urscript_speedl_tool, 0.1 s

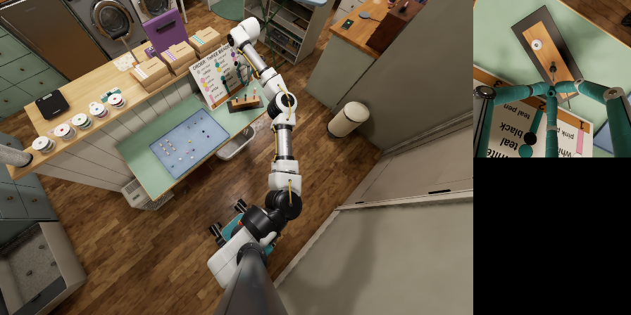R 54 756 768, 0 100 0, -74 0 -68, 9, tips 0 -10 199, 9 5 199, -11 6 199. Base. Camera 950, 0 93 36, 100 0 0

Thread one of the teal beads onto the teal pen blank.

speedl(in_tool([0.012, 0.000, 0.064, 0.00, 0.00, 0.00]), a=5)
rq_move(255)
set_thumb([0.000, 0.000, 0.000])
set_index([0.000, 0.000, 0.000])
set_middle([0.000, 0.000, 0.000])
set_base([0.000, 0.000, 0.00])
